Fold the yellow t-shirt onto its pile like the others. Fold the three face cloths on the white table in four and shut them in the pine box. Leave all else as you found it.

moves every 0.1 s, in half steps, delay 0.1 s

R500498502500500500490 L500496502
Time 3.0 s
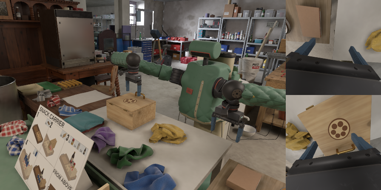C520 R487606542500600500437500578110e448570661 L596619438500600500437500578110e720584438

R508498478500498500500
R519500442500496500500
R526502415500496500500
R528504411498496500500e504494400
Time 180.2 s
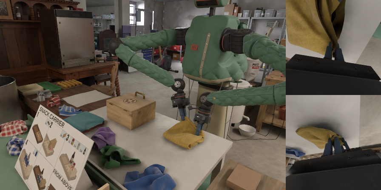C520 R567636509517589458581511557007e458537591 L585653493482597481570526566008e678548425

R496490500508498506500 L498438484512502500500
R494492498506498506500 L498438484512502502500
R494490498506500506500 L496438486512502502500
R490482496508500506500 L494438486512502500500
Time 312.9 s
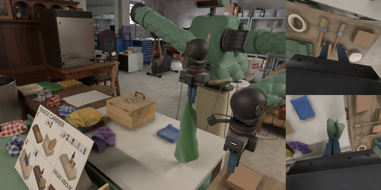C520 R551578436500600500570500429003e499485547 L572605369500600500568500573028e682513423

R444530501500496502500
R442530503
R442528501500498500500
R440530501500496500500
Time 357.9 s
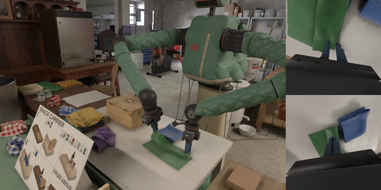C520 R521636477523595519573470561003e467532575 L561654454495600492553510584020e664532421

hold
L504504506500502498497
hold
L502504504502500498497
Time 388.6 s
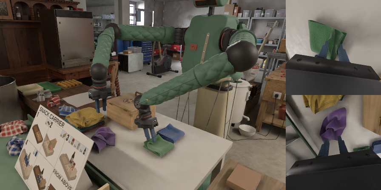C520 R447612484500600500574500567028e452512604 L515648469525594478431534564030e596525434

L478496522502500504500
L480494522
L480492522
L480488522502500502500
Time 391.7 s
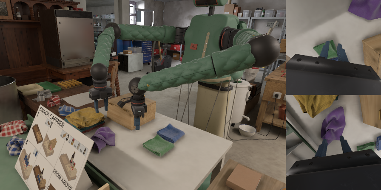C520 R447613486500600500585500553041e451511605 L494623461499600504483495598026e609520428

R504500510500536500500 L470500487506526506500
R504500510500536500500 L470502487506526506500e470526513
R504500510500536500500e506506482 L470502485506526504500e468526515
R504500510500536500500 L468500485508528504500e462530517
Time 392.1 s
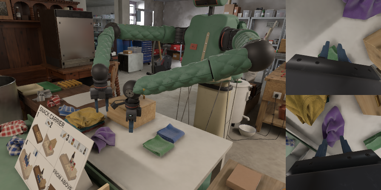C520 R448613487500600500596500527041e451511607 L487624457497599510504490599026e607524429

R502498510500536500500 L470502485508528504500
R502500510500536500500 L470502485506526506500
R502500510500536500500 L470502485506526506500
R504500510500536500500 L470502487508526504500
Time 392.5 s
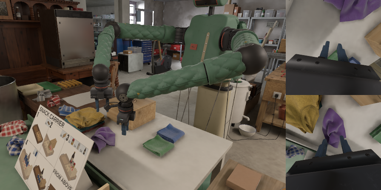C520 R448614489500600500600500499041e451509607 L480625453496599517525485596026e602528431

R504500510500536500500 L472504489506524504500
R504500506500536500500 L470504493506520506500
R504500504500536500500 L472506499506516508500
R506500502500536500500 L472510503504516508500e458530525
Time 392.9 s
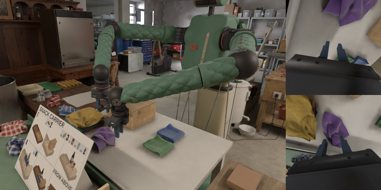C520 R449615490500600500596500472041e451508608 L473627450497597523543480588026e597533434

R506502502500536500500 L472508501504516506500
R504502502500536500500e508508476 L470506501504514506500
R504500502500536500500 L472506501504514508500
R506500502500536502500 L474508503506514508500
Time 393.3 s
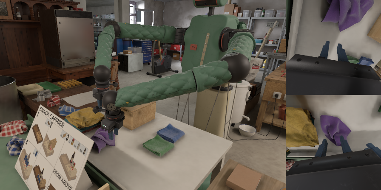C520 R449616490500600500584500446041e451507607 L467629450495596528554479582026e592537437

R506502504500536500500 L474510501506516506500
R506500502500536500500 L470508503504516506500
R504500502500536500500 L472510503504514508500
R506500502500536500500 L472508503506514508500
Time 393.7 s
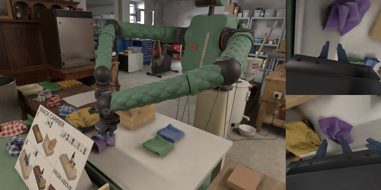C520 R450617490500600500566500425041e452506606 L460632450494594533564479574026e586542441

R506500502500536500500 L474506501506516506500
R506502502500536500500 L472508501504516506500
R504502504500536500500 L472508501504514508500
R506500504500536500500 L474508501504514508500
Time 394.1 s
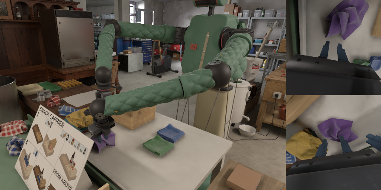C520 R451618490500600500543500410041e452506605 L454634450494592538573479565026e579547447

R506500502500532500500 L476506500504514506500
R504498502500520500500 L486502502
R502498502 L498498502500502502500
hold
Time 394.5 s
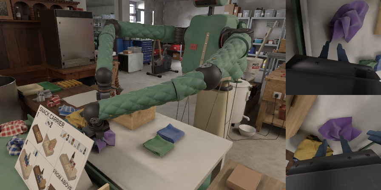C520 R452619490500600500522500402041e452505605 L448637449494591541580480557026e573551452

hold
L502496502
hold
R502498500
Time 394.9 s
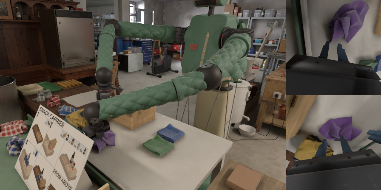C520 R452618490500600500521500402041e452505605 L448636449493591541580480557026e574551452

L502496500
hold
R502496500
hold
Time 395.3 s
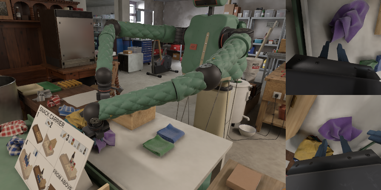C520 R452619490500600500522500402041e452505605 L448637449493591541580480557026e573551452

hold
L498524510494504492500
L496550516488508484500e416526586
L498550520490506488500
L502536516
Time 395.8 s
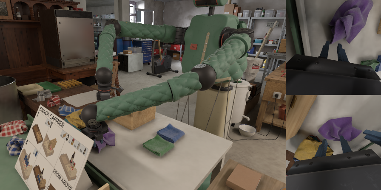C520 R452619490500600500522500402041e452506605 L448642451500593538580478555026e567552458

L506532514
L506528514
L504514508
L504502504
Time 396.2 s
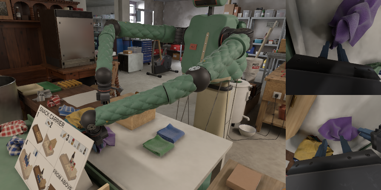C520 R452619490500600500522500402041e452505604 L448650454502593536580477555026e565556461

hold
hold
hold
L504496502500500500497
hold
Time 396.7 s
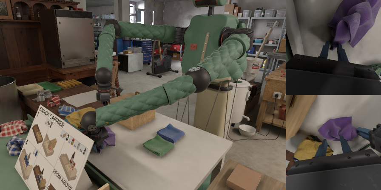C520 R452619490500600500522500402041e452506605 L448651454502593536580477555026e565557461

L502496500500500500497
L502496500500500500497
L504496502
L504496502500500500497
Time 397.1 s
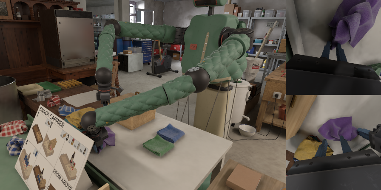C520 R452619490500600500522500402041e452505604 L447651454502593536580477555020e565557462

hold
L504494502498500500497
hold
L504496502500500500497
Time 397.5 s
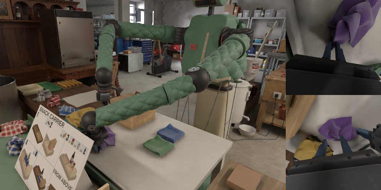C520 R452619490500600500522500402041e452505604 L448651454502593536580477555014e565557462

hold
L504496502500500500497
hold
L504496500500500502497
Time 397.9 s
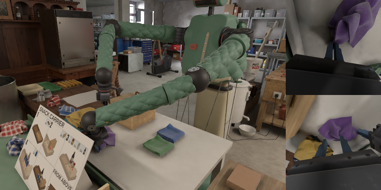C520 R452619490500600500522500402041e452505604 L448651454502593536580477555006e565557462

hold
hold
hold
hold
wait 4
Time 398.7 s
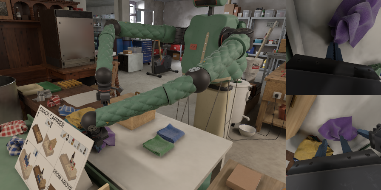C520 R452619490500600500522500402041e452505604 L448651454501593536580477555003e565557461

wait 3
L510480490502498510500
L514464480506496520500
L519460470508494524500e541504467
L521468474508494522500e537504473
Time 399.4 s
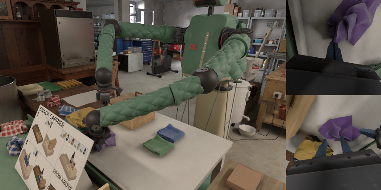C520 R452619490500600500522500402041e452505604 L449647451492592539581483556003e572556455

L525474467506492522500
L525480467506492520500
L527482467506494518500
L527482467504494518500
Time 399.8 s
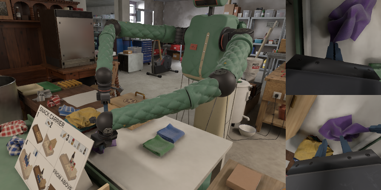C520 R452619490500600500522500402041e452506605 L454643444476587542580493560003e586555445

L527484465504494520500
L527484467504494518500
L518488482502496510500
hold
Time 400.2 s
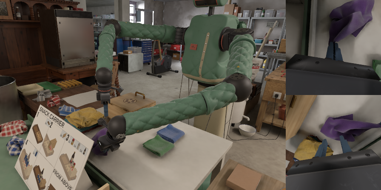C520 R452619490500600500522500402041e452506605 L460640437463582543577501563003e600558438

hold
L500496504500500500500
hold
hold
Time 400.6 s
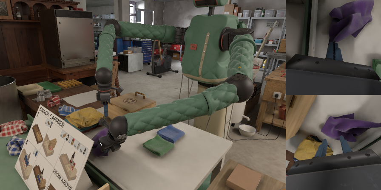C520 R452619490500600500522500402041e452506604 L460640437463582544577501563003e601558438

hold
hold
hold
hold
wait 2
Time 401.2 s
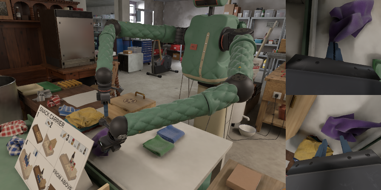C520 R452619490500600500522500402041e452506604 L460640437463582544577501563003e601558438

L484482506496496504500e468500515
L468468511492494508500e464492515
L462460511492492508500e462488515
L464464511492492508500e464496517
